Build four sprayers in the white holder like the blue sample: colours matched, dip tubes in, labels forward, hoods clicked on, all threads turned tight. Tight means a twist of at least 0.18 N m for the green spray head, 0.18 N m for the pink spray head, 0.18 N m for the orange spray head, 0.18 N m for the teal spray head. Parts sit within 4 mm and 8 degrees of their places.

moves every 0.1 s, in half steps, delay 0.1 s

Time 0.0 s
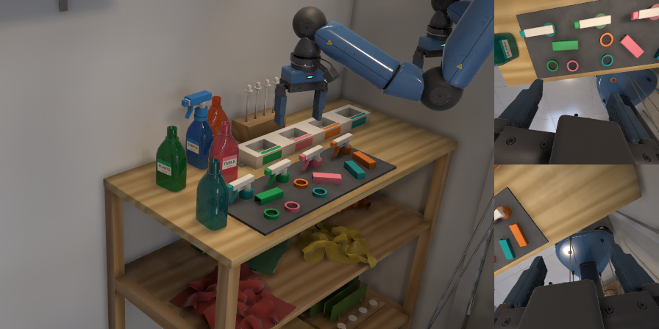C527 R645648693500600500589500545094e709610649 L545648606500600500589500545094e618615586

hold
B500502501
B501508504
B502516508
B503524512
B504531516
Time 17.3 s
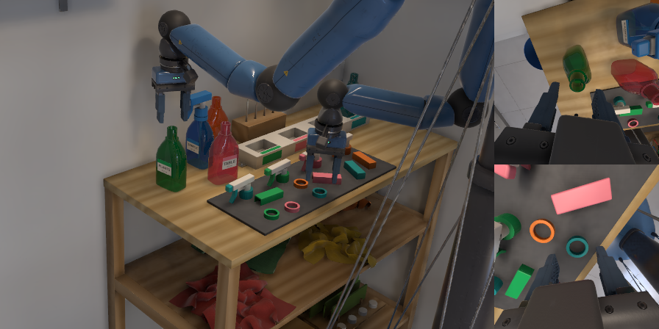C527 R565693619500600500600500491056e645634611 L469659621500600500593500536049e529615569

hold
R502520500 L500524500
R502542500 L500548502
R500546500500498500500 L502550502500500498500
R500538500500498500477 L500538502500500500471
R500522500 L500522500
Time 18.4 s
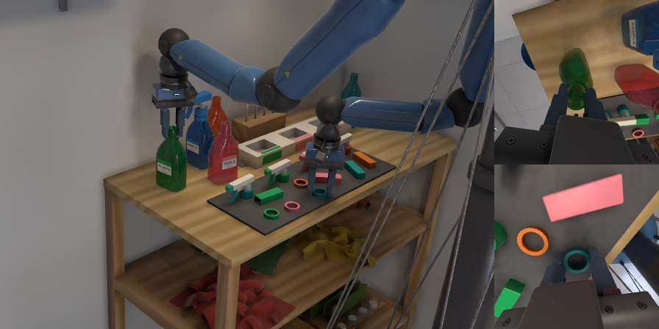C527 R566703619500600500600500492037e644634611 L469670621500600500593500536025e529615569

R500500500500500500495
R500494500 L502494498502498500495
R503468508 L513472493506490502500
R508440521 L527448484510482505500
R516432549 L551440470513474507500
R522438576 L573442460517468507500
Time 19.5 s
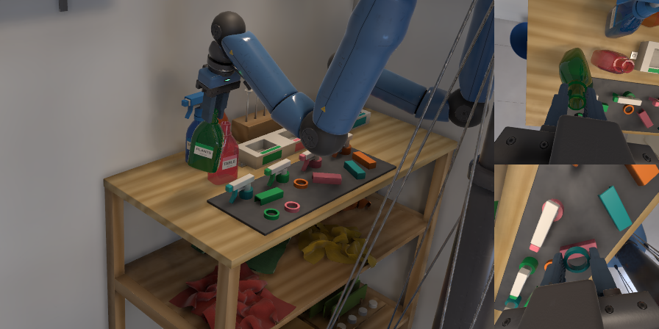C527 R576679654500600499600500492037e643634612 L504649608487597520565493576025e558632546

R534460621 L620490526509460493500
R534462623 L608498557507460489500
R532464623 L587502587505460486500
R532464623 L559506611503460486500
R532466623 L536508623499460486500
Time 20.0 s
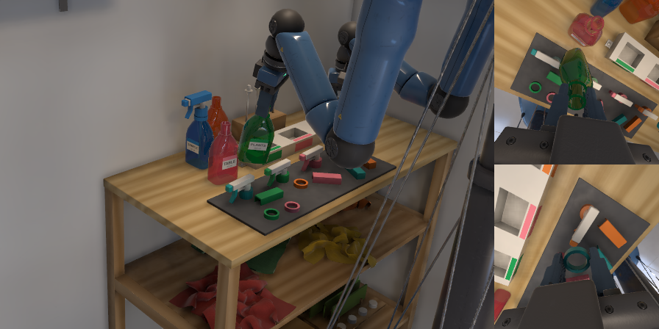C527 R585669686500600500600500492037e633631626 L529648625488597520530484594025e563632550

R534466625 L518510628495460486500
R534466623 L504514627493460485500
R533468617 L494516620491460485500
R531470609 L489518611487462487500
R529472609 L488518601487466489500
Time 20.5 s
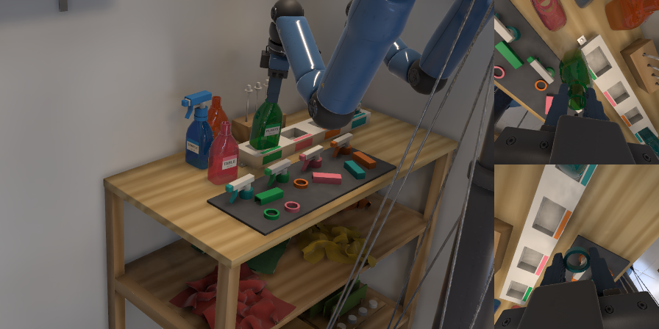C527 R593661716500600499600500492037e627623650 L531652655495599510495490599025e556619581

R533476615 L489518587487472491500
R531484611 L491514561491480493500
R527498592 L496506530496490498500
R519504562
R508500527
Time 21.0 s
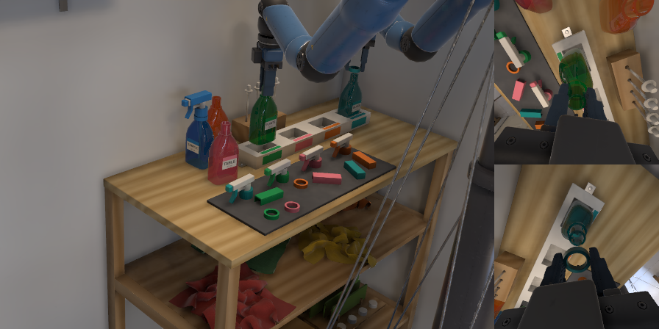C527 R602658745500600499600500492037e626609670 L528656671500600500476500597025e552606595

hold
hold
hold
R498516498 L500512500
R498532498500502502500 L498528498
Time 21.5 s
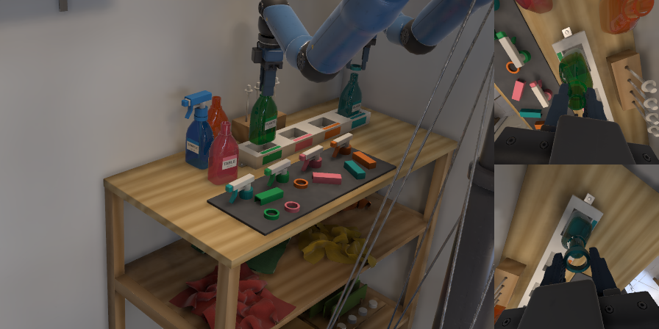C527 R602659746500600500600500492037e626609670 L528657671500600500477500597025e552606595

R498538498 L498540498
R500538498 L500544498
R500534498 L500538498
R500526498500500500510 L500528498500500500510
R500512500500500500509 L500514500500500500509
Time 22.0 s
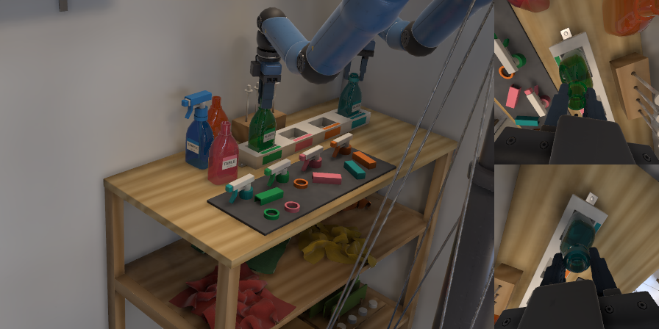C527 R602668746500600500600500491037e626609669 L528667671500600500477500597025e552607594

R500502500 L500504500
hold
hold
hold
R500494500 L500494500
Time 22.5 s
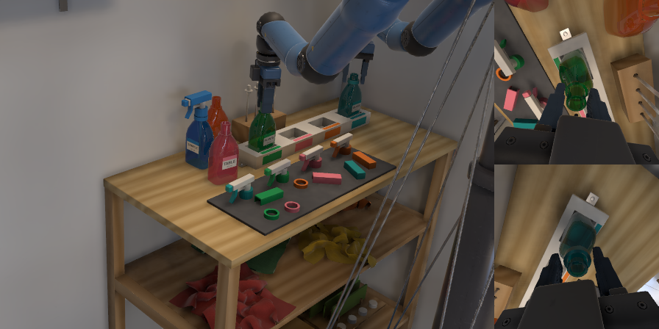C527 R602669746500600500600500491046e626609669 L528668671500600500477500597034e552607594

R500468500 L500468500
R496442498502500500500 L498442496500504502500
R471438484506500498500 L482442472500532504500
R442446467510500499481 L462458445499562508516
R419462457512500499500 L442478421501582512500
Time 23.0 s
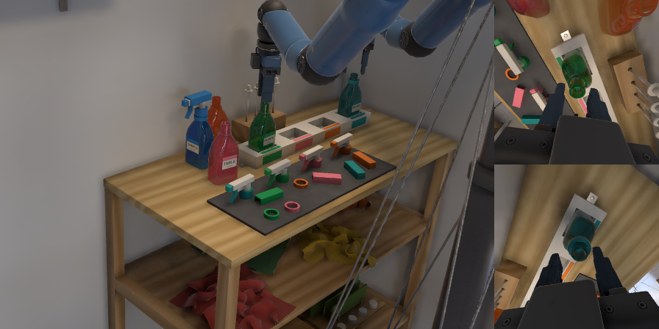C527 R597658744500600503600500491046e624611666 L525657667498600500493499600034e551611590

R408476450514500497500 L431494408503592514500
R402486448514500497500 L427506404505598514500
R404490448514500499500 L429512404505598512500
R402494450514500501500 L441516415507588511500
R398496448514500499500 L453518432507572509500
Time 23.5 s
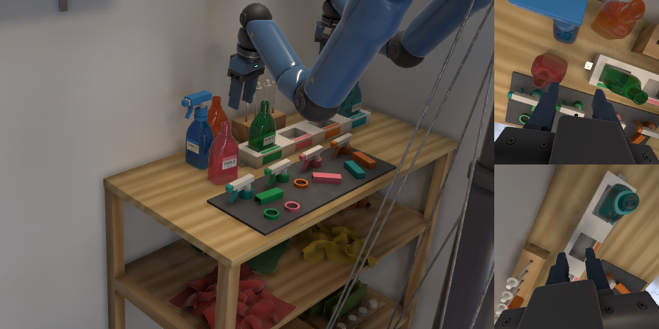C527 R572653730502599517600500491027e613615655 L507657642490599512572499569050e550624567

R396496445516500499500 L471512458504548506500
R394498445516498499500 L487506483
R394500445514498499500 L498502498500504502500
R394502445514500499500 L500500502500500500500
R396504445516500499500
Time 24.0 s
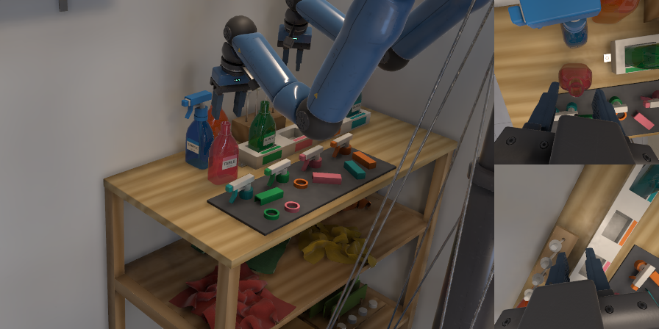C527 R542652715503595531600500491027e599613646 L502659635491598518589500545050e551626562

R394504445516500499500
R406508450514500499500
R425510460512500501500
R456510474
R485504491
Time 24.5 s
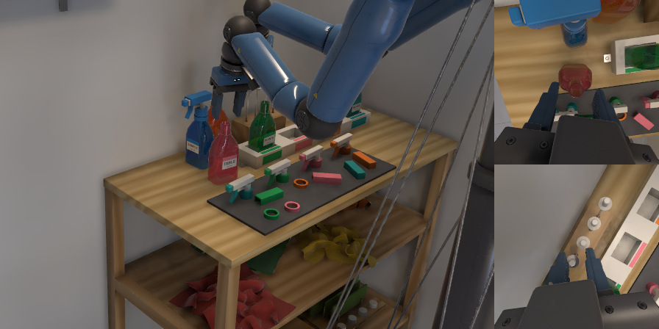C527 R517655702504590543600500491027e586605640 L502659635491598518589500546050e550626562

R500500500
L502498500
hold
hold
R500520498502500498500 L500524498
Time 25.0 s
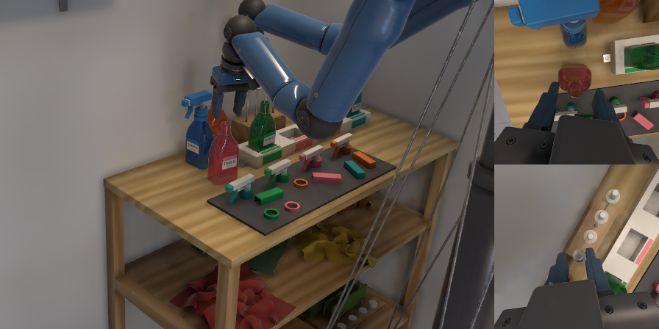C527 R517655702503590543600501491027e586605640 L502659635491598518589500546050e550626562

R502540498 L500546498
R502544498 L500550500
R502534500500500500481 L500540500500500500471
R500518500 L500522500
R500506500
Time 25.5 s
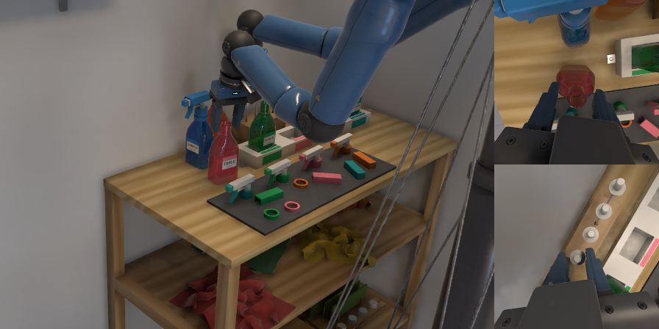C527 R517664701504590544600499491027e586605640 L502670635491598517589500546050e552627560

hold
hold
hold
hold
hold
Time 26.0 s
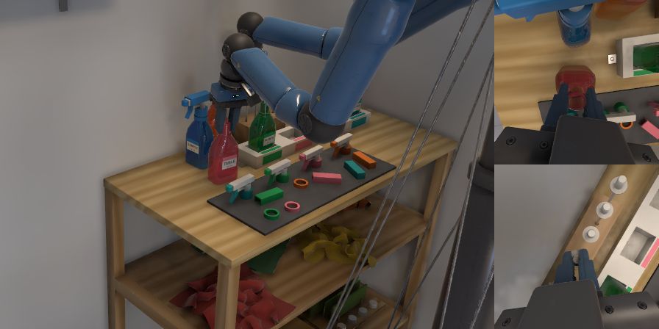C527 R517664701504590544600500491011e586605640 L502670635491598517589500546025e552627560

R500494500 L502500500500500500495
R500462500
R502426500 L502494500
R508400499 L516468505
R524392498498500500500 L533438515500498498500
R562404503496498500500 L568430532498496498500
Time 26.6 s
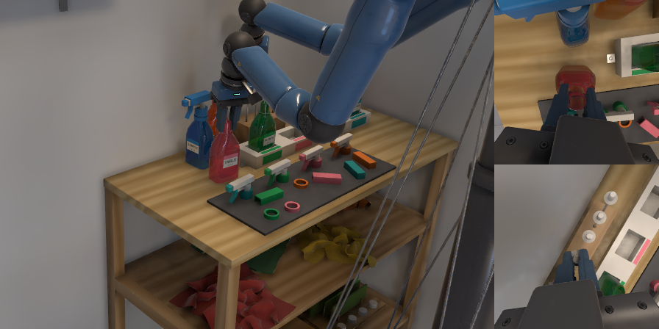C527 R518647701504590544600500491011e587606640 L504665636491598517589500546025e552627562

R599426512496498498500 L598436548496494496500
R620444530496500498500 L613448561496494496500
R623456548 L613458571498494496500
R617464564498498500500 L608472579498494496500
R611468571500498498500 L601482588500494498500
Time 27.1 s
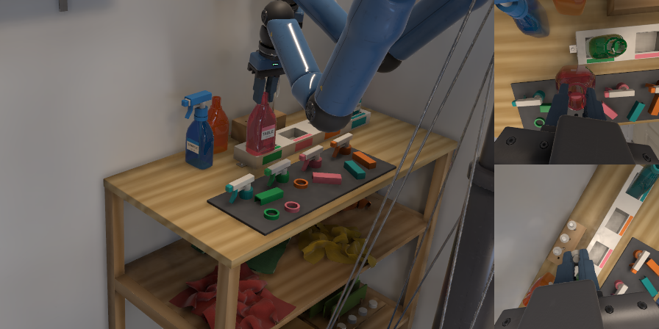C527 R546629709503591541600500493011e602615644 L531650651493599515586498551025e559623574

R610470573 L588494601500494498500
R610472573502500498500 L575504610502494500500
R607474571502498500500 L553514613504496502500
R601478566502498500500 L533520615504496504500
R599480566504500500500 L516522604504496504500
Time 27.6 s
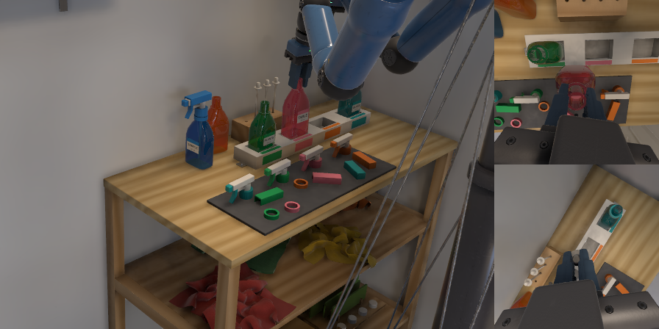C527 R578621730502591542600500495011e614616654 L552652683491599514583499556025e565608596

R601484570504500500500 L503524587504496504500
R595492564502498498500 L498520556504498502500
R580500553 L496508524
R552504532
R521500512502500500500
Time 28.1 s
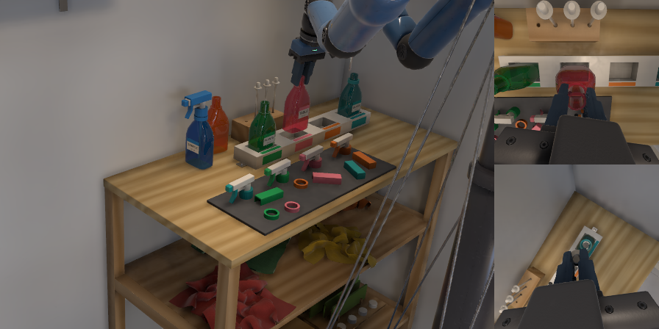C527 R600620745502590543600500496011e624615661 L553656696489598516582500557025e565595607

hold
L496500498
hold
hold
hold
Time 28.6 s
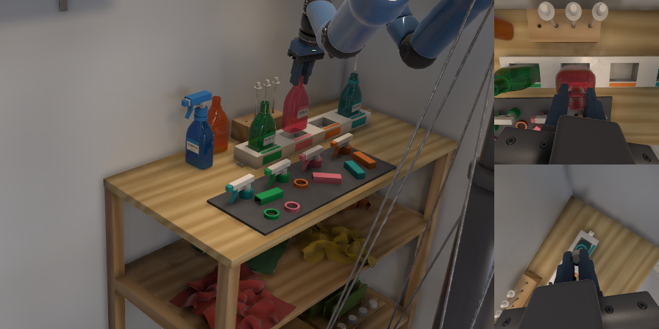C527 R601620746502590544600500496011e625615661 L552656696489598516582500557025e565595607

R500500500
hold
R500498500
hold
hold
R502516498
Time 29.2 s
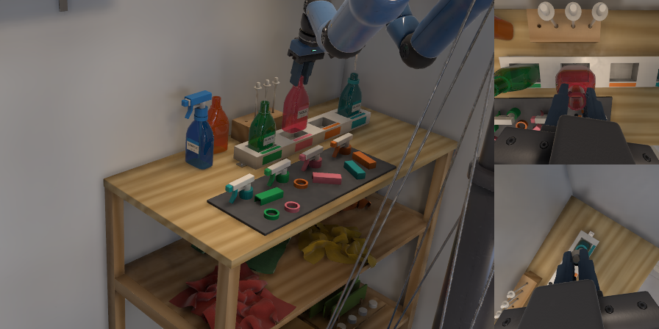C527 R601620746502590544600500496011e625615661 L552656696489598516582500557025e565595607

R502534496498500500500
R502560496
R502582498 L500500500
R500598498 L500512502
R500602500 L502524502502500502500
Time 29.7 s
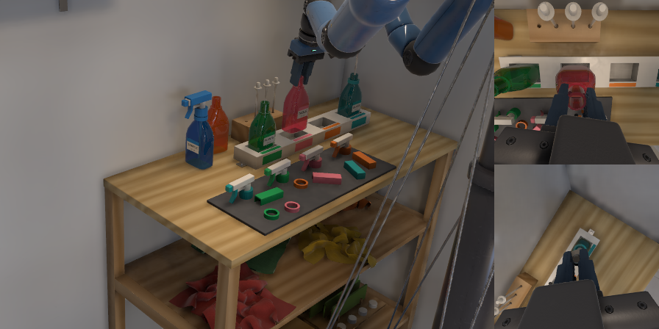C527 R602635746502590543600499496011e628621654 L552656696489598516582500557025e565595607

R500598500 L502536502
R500588498 L500544500
R500568498 L500538500
R500546498502500502509 L500528500500500500510
R500522498 L500514500
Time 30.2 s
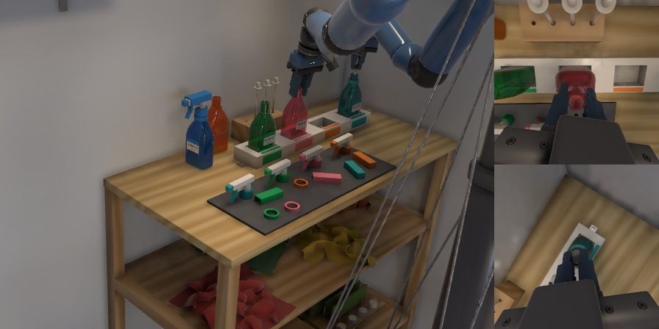C527 R602659746502590543600500496011e630624648 L553666696488598517582500557024e565593609

R500506500500500500500
R500500500
L500500500
hold
R500494498 L500494500
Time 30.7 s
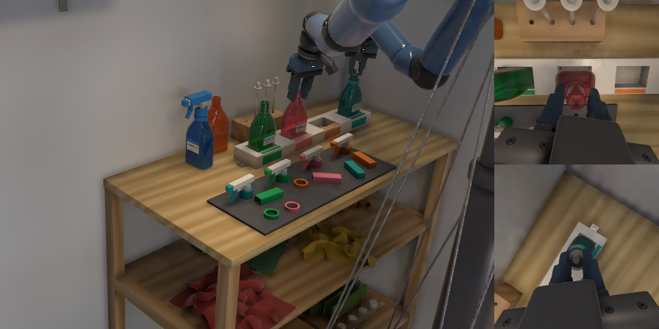C527 R602661746502590543600500496020e630624648 L553668696488598516582500557034e565592609

R496470496500494500500 L500468500
R485446491500486500500 L500444494
R450446472498472500500 L495448467498500498500
R414462449498458500530 L489468437496500498521
R391478435498450500500 L482496404496500498500
